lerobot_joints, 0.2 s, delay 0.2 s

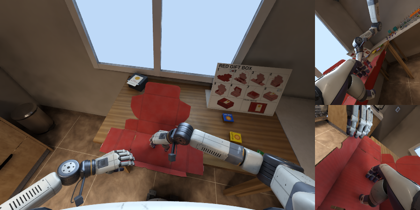R joints 31 32 -68 104 44 -53 -7, 404 -14 19, -1 -4 -100, 36 93 -4, 52, tips 15 13 125, 21 81 125, 4 81 125, -12 80 122, -27 83 109. L joints -23 53 -23 115 120 -32 -98, 297 142 67, 19 -51 -84, -27 79 -55, 51, tips 15 -14 125, 21 -79 126, 4 -80 125, -12 -80 122, -27 -82 109. Torso joints 841. Base. Head 0 50. Camera 126 0 709, 64 0 -76, 0 -100 0
{"right_j1.pos": 30.8, "right_j2.pos": 31.7, "right_j3.pos": -68.3, "right_j4.pos": 103.9, "right_j5.pos": 43.6, "right_j6.pos": -53.0, "right_j7.pos": -6.9, "right_grip.pos": 54, "right_thumb_x.pos": 15.1, "right_thumb_y.pos": 13.4, "right_thumb_z.pos": 124.5, "right_index_x.pos": 21.2, "right_index_y.pos": 80.9, "right_index_z.pos": 125.3, "right_middle_x.pos": 3.6, "right_middle_y.pos": 80.5, "right_middle_z.pos": 125.2, "right_ring_x.pos": -12.4, "right_ring_y.pos": 80.4, "right_ring_z.pos": 121.7, "right_little_x.pos": -27.2, "right_little_y.pos": 82.7, "right_little_z.pos": 109.0, "left_j1.pos": -23.4, "left_j2.pos": 53.3, "left_j3.pos": -22.7, "left_j4.pos": 115.2, "left_j5.pos": 119.7, "left_j6.pos": -32.3, "left_j7.pos": -98.2, "left_grip.pos": 53, "left_thumb_x.pos": 14.9, "left_thumb_y.pos": -13.9, "left_thumb_z.pos": 124.7, "left_index_x.pos": 20.9, "left_index_y.pos": -79.4, "left_index_z.pos": 125.6, "left_middle_x.pos": 4.1, "left_middle_y.pos": -80.1, "left_middle_z.pos": 125.3, "left_ring_x.pos": -12.4, "left_ring_y.pos": -80.3, "left_ring_z.pos": 121.7, "left_little_x.pos": -27.4, "left_little_y.pos": -82.2, "left_little_z.pos": 109.0, "t1.pos": 841.2, "forward.pos": 0.0, "left.pos": 0.0, "turn_left.pos": 0.0, "pan.pos": 0.0, "tilt.pos": 49.9}

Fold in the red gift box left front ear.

{"right_j1.pos": 30.9, "right_j2.pos": 31.2, "right_j3.pos": -68.9, "right_j4.pos": 102.9, "right_j5.pos": 43.6, "right_j6.pos": -53.8, "right_j7.pos": -7.0, "right_grip.pos": 55, "right_thumb_x.pos": 14.8, "right_thumb_y.pos": 14.2, "right_thumb_z.pos": 124.6, "right_index_x.pos": 22.2, "right_index_y.pos": 84.0, "right_index_z.pos": 126.3, "right_middle_x.pos": 4.7, "right_middle_y.pos": 78.4, "right_middle_z.pos": 125.4, "right_ring_x.pos": -12.4, "right_ring_y.pos": 79.8, "right_ring_z.pos": 121.7, "right_little_x.pos": -27.2, "right_little_y.pos": 82.7, "right_little_z.pos": 109.0, "left_j1.pos": -19.4, "left_j2.pos": 58.0, "left_j3.pos": -29.0, "left_j4.pos": 117.6, "left_j5.pos": 112.4, "left_j6.pos": -24.0, "left_j7.pos": -85.7, "left_grip.pos": 53, "left_thumb_x.pos": 15.2, "left_thumb_y.pos": -13.9, "left_thumb_z.pos": 124.9, "left_index_x.pos": 20.9, "left_index_y.pos": -79.5, "left_index_z.pos": 125.6, "left_middle_x.pos": 4.1, "left_middle_y.pos": -80.2, "left_middle_z.pos": 125.4, "left_ring_x.pos": -12.9, "left_ring_y.pos": -80.3, "left_ring_z.pos": 121.3, "left_little_x.pos": -27.4, "left_little_y.pos": -82.3, "left_little_z.pos": 109.0, "t1.pos": 840.7, "forward.pos": 0.0, "left.pos": 0.0, "turn_left.pos": 0.0, "pan.pos": 0.0, "tilt.pos": 49.9}
